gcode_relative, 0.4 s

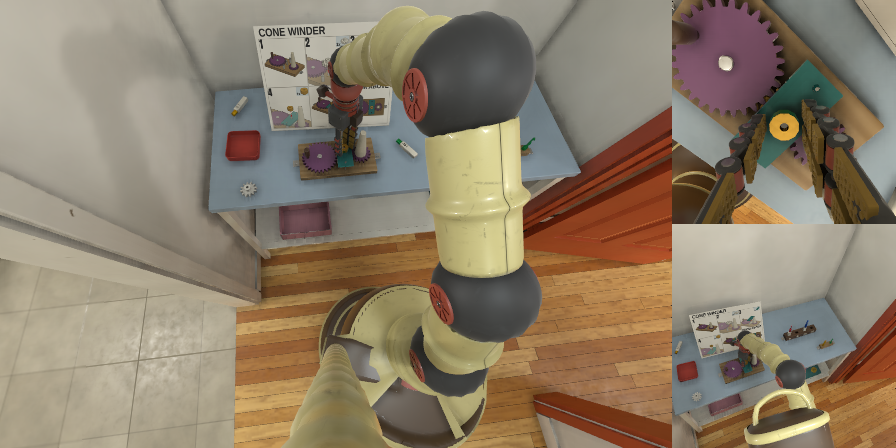R 560 308 74, 0 0 -100, 91 -41 0, 35. Camera 31 208 787, 35 8 -93, 23 -97 0

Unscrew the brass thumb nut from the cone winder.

G91 G1 X-0.4 Y-0.1 Z-0.1 A0.0 B0.0 C0.0 S0.2
